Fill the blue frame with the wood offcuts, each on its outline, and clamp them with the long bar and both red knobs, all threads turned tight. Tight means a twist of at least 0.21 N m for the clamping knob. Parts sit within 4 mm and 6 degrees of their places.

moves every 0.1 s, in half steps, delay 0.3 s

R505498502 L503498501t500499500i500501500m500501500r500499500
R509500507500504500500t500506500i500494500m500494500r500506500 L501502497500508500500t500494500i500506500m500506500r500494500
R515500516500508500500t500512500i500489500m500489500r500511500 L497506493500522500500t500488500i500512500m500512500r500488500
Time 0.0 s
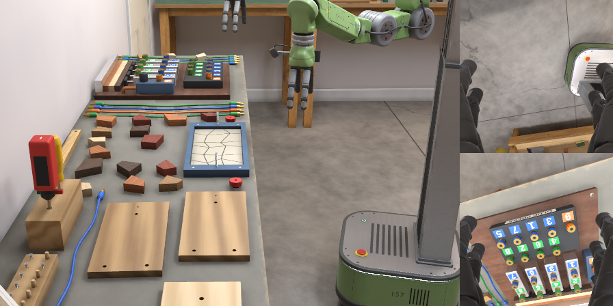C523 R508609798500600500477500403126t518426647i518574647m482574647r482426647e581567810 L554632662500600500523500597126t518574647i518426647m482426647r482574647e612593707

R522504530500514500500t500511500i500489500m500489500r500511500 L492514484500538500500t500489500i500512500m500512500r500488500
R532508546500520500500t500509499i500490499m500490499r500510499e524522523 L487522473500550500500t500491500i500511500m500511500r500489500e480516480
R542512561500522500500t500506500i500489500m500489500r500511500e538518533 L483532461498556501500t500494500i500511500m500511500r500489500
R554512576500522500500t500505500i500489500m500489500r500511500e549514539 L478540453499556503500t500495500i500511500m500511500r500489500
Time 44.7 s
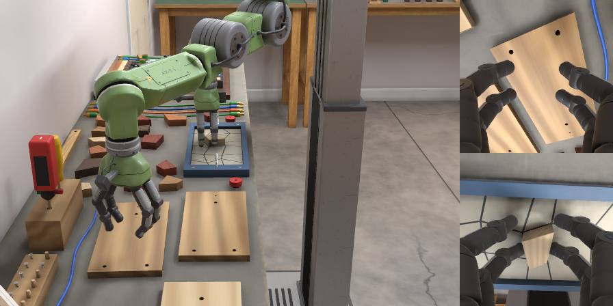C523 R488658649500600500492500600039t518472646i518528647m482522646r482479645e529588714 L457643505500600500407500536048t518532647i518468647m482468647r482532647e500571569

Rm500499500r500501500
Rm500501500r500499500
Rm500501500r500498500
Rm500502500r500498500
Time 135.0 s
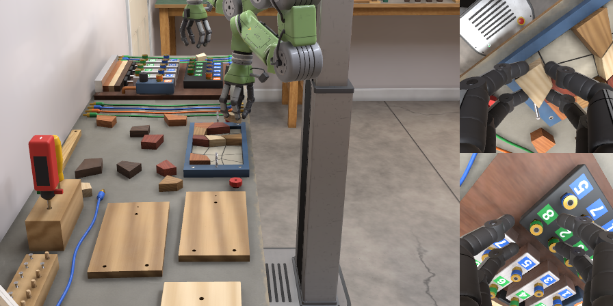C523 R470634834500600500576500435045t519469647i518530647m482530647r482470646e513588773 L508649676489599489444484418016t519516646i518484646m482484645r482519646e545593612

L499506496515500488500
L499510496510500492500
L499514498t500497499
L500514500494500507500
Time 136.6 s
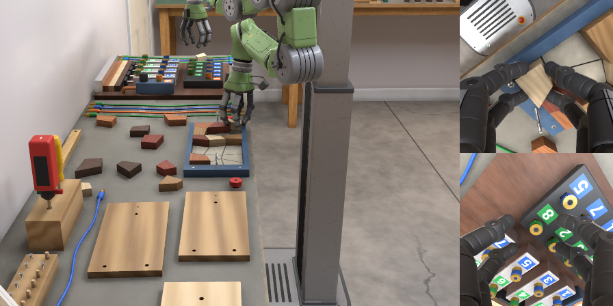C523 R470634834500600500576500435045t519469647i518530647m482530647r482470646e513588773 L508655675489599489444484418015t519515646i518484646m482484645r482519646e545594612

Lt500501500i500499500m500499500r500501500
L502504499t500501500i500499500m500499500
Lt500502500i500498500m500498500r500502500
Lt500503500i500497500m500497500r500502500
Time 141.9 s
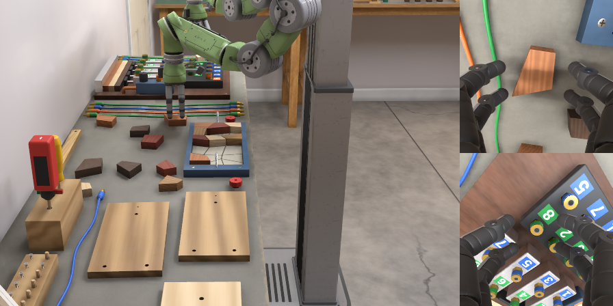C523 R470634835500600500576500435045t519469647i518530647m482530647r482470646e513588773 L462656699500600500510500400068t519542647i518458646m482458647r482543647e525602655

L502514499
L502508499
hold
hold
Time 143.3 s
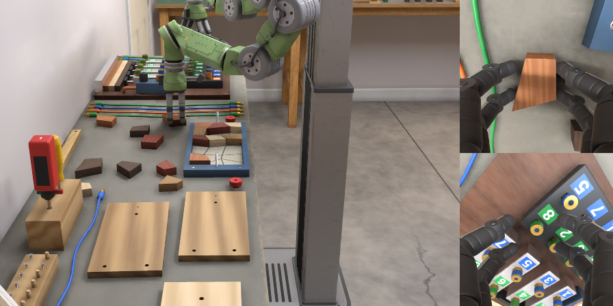C523 R470634835500600500576500435045t519469647i518530647m482530647r482470646e513588773 L462660698500600500510500400034t519525647i518475647m482469648r482530648e525604654

L501486497
L502476499
L502466499
L505460496500494500500m500509498
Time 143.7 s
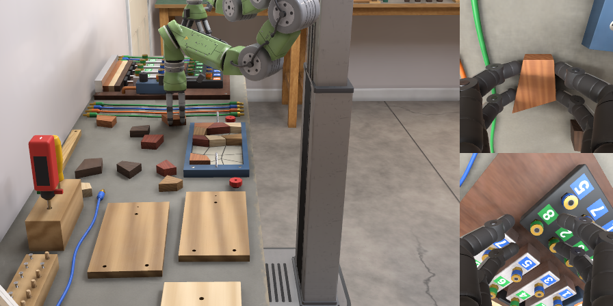C523 R470634835500600500576500435045t519469647i518530647m482530647r482470646e513588773 L462659698500600500510500400034t519526646i518476646m482469647r482530647e525603654

L510458492503480501500
L526456479503464501500
L552454457503452503500
L573460440505446502500
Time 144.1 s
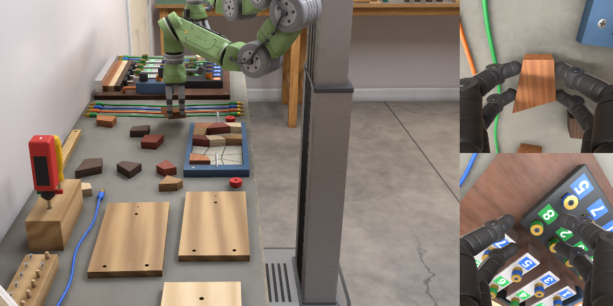C523 R470634835500600500576500435045t519469647i518530647m482530647r482470646e513588773 L462652698499600500514500401034t519526646i518476646m482469647r482530647e526601654

L582470435505444502500
L583480432505442502500
L583488432504442500500
L581496433504442500500
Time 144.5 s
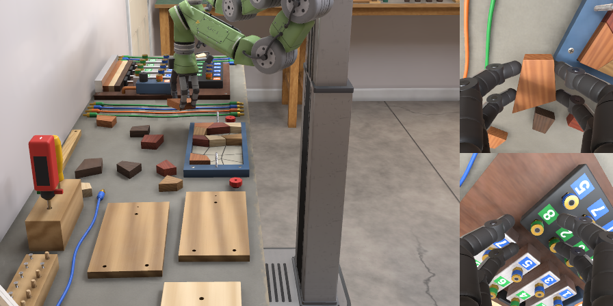C523 R470634834500600500576500435045t519469647i518530647m482530647r482470646e513588773 L476642687496600503552505415034t519526646i518476646m482469647r482530647e542595643

L580504435506444500500
L573512440506444500500
L564520448506444500500
L551524459508444499500
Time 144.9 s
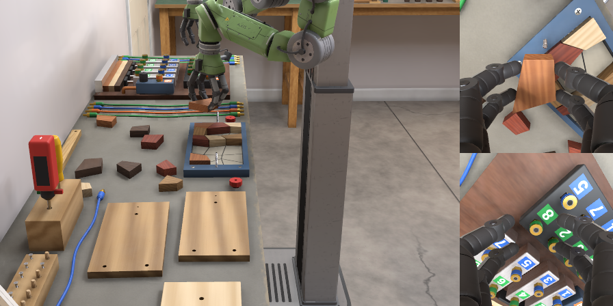C523 R470634834500600500576500435045t519469647i518530647m482530647r482470646e513588773 L492641675493600505580508441034t519526646i518476646m482469647r482530647e564590632

L537526469508444499500
L524524480506452498500
L513518489504464499500
L504510494502478499500
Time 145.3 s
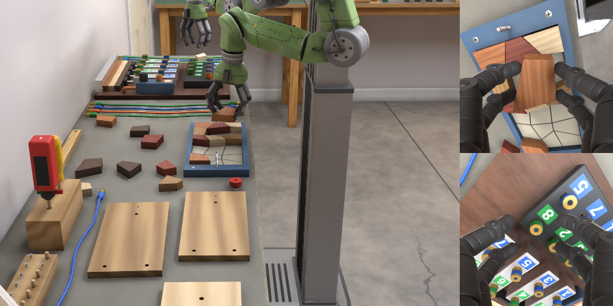C523 R470634834500600500576500435045t519469647i518530647m482530647r482470646e513588773 L504645664491599508597511480034t519526646i518476646m482469647r482530647e583585632

L500504496e507506508
Le505506507
hold
hold
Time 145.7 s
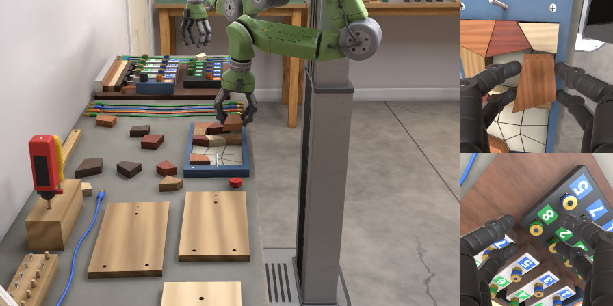C523 R470634835500600500576500435045t519469647i518530647m482530647r482470646e513588773 L507648662489599508599510504034t519526646i518476646m482469647r482530647e586584634

hold
L500500500501500502500
hold
L499502498
hold
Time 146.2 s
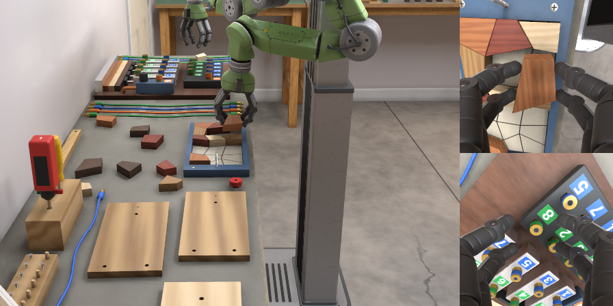C523 R470634834500600500576500435045t519469647i518530647m482530647r482470646e513588773 L507648662489599508599511504034t519526646i518476646m482469647r482530647e587584633

L500500500
hold
L500500500500502500500
L500502500500508500500
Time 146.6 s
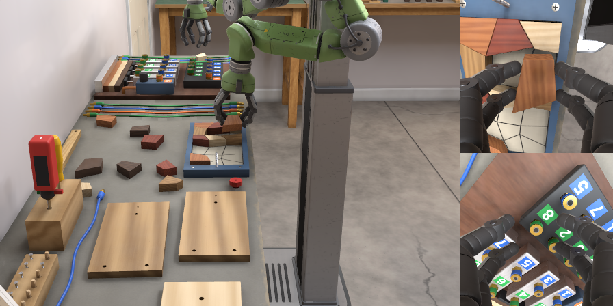C523 R470634834500600500576500435045t519469647i518530647m482530647r482470646e513588773 L507648662489599508599511504034t519526646i518476646m482469647r482530647e587584634

L500506500500516500500
L501508502500520500500
L501506502500518500500
L500508500500510500500
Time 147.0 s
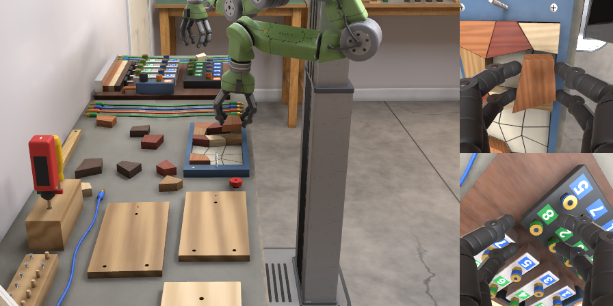C523 R470634834500600500576500435045t519469647i518530647m482530647r482470646e513588773 L507649663489599509599511498034t519526646i518476646m482469647r482530647e587585635

L500510500
L499506498r500491498
L500502496
L499504496499500496500
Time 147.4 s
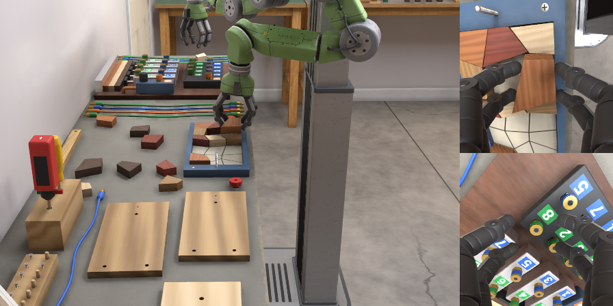C523 R470634835500600500576500435045t519469647i518530647m482530647r482470646e513588773 L507651663490599510599511489034t519526646i518476646m482469647r482530647e586585635

L498506501495502493500
L497508503492500490500
L496510501489500489500
L498508501489500489500
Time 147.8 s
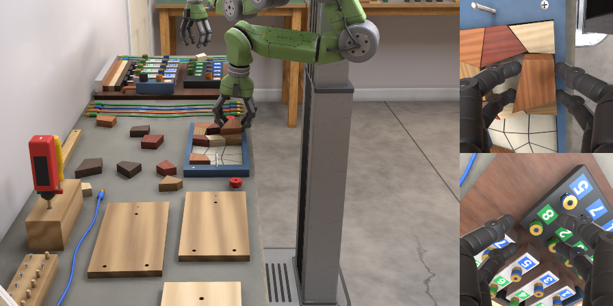C523 R470634835500600500576500435045t519469647i518530647m482530647r482470646e513588773 L507652663494600508599507488034t519526646i518476646m482469647r482530647e585587635

L501506502493500492500
L501508502
L502510499499500498500
L502508499
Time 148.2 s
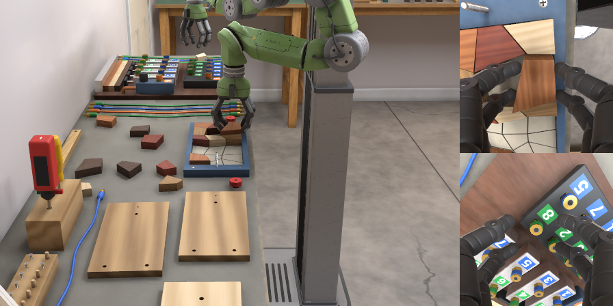C523 R470634834500600500576500435045t519469647i518530647m482530647r482470646e513588773 L506654663500600501599500488034t519526646i518476646m482469647r482530647e576591630

L502504499
hold
Le501516504
Le501516504
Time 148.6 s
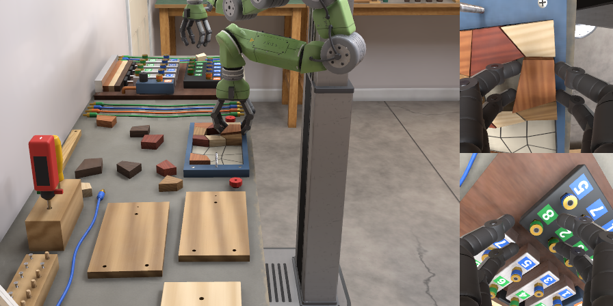C523 R470634835500600500576500435045t519469647i518530647m482530647r482470646e513588773 L506656663501600501599499488034t519526646i518476646m482469647r482530647e575592630

Le503510501
hold
hold
Lm500507499r500493499
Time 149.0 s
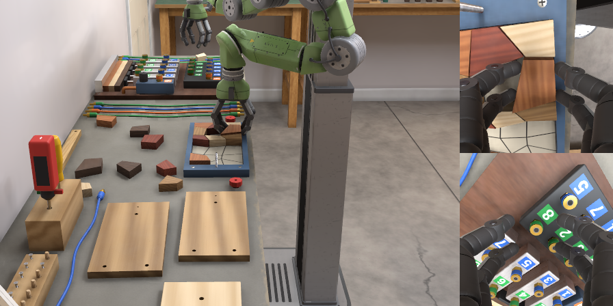C523 R470634834500600500576500435045t519469647i518530647m482530647r482470646e513588773 L506656663501600501599499488034t519526646i518476646m482469647r482530647e576593630

Lt500499500i500501500m500502500r500498500
Lt500501500i500499500m500499500r500501500
Lt500502500i500498500m500499500r500501500
Lt500502500i500498500m500498500r500502500
Lt500503500i500497500m500498500r500502500
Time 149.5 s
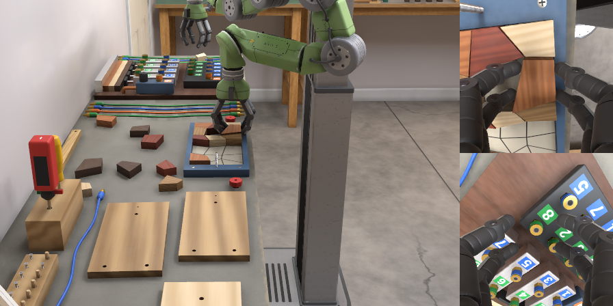C523 R470634834500600500576500435045t519469647i518530647m482530647r482470646e513588773 L506656663501600501599499488034t519526646i518476646m482468647r482531647e576593630

Lt500506500i500492500m500494500r500506500
Lt500512501i500485501m500490500r500510500
Lt500511501i500482501m500492500r500508500
Li500482501m500496500
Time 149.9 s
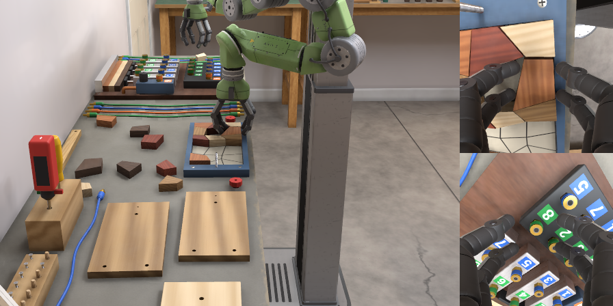C523 R470634834500600500576500435045t519469647i518530647m482530647r482470646e513588773 L506656663501600501599499488041t519530646i518473646m482465647r482534647e576593630

Li500482500
Li500483500
Li500484500
L496492506i500484500
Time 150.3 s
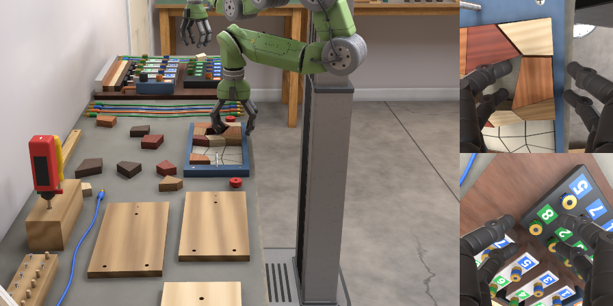C523 R471634834500600500576500435045t519469647i518530647m482530647r482470646e513588773 L507656663501600501599499488061t519541647i518464646m482458647r482541647e576593630

L496484506
L496470506i500486500
L493464505
L478474498i500494500
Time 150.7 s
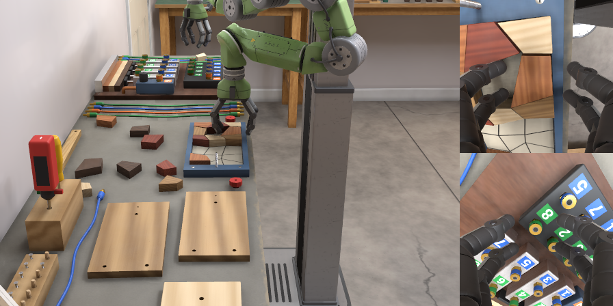C523 R470634834500600500576500435045t519469647i518530647m482530647r482470646e513588773 L507654663501600501599499489068t519541647i518457646m482458647r482542647e576592630

L456492491500498500500i500504501
L426500485i500510501
L401502482500498500500i500511500
L389500478500496500500
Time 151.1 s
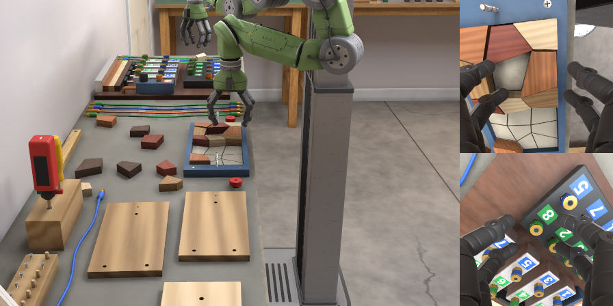C523 R470634835500600500576500435045t519469647i518530647m482530647r482470646e513588773 L502649663500600501599500489078t519541647i518447646m482458647r482542647e573595636

L386500477498496501500
L387500479498496501500
L390500480
L391500477501496502500
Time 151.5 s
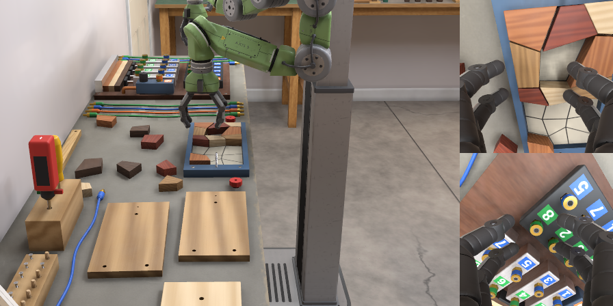C523 R470634835500600500576500435045t519469647i518530647m482530647r482470646e513588773 L479649659501600501600499491068t519541647i518458647m482458647r482542647e553604650

L394500474499496503500
L397498464499496503500
L404500449499496503500
L414500432499496503500
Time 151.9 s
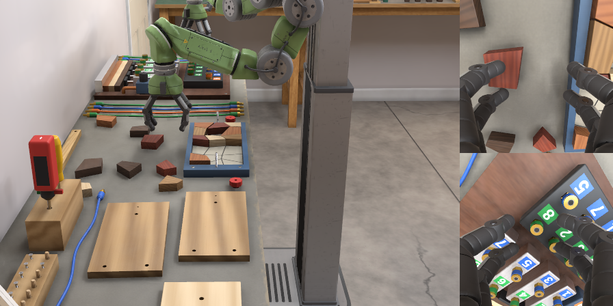C523 R470634834500600500576500435045t519469647i518530647m482530647r482470646e513588773 L455649654501600501600499494067t519541647i518458646m482458647r482542647e528606652

L425500420499496503500
L432500412
L434502412499496503500
L438502415
